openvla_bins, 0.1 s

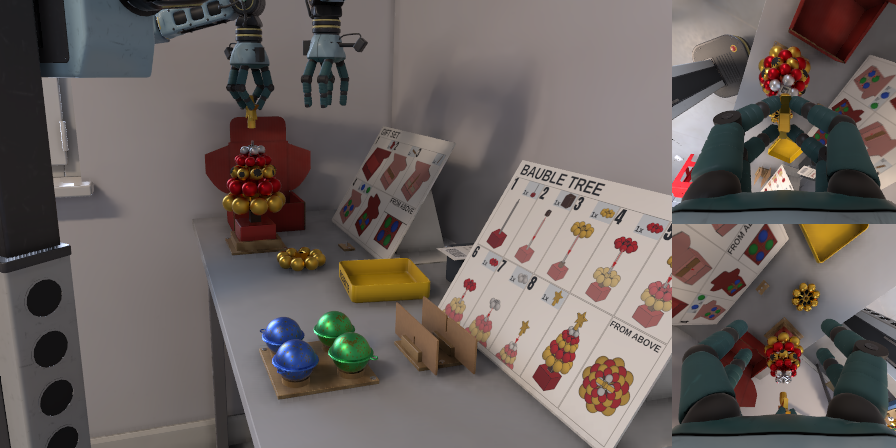R -21 -266 1255, -1 97 25, -43 22 -87, 76, tips 19 -46 131, 19 47 132, -19 47 132, -19 -47 132. L -195 -276 1342, -1 97 25, 74 -16 66, 5, tips 19 12 130, 19 -9 130, -19 -12 130, -19 10 130. Base. Camera 1168, 0 -97 -25

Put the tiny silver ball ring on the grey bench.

124 129 130 128 128 128 143 128 132 128 128 121 127 128 121 127 128 135 127 121 121 134 128 118 126 0 128 128 128 128 128 128 128 128 128 128 128 128 128 128 128
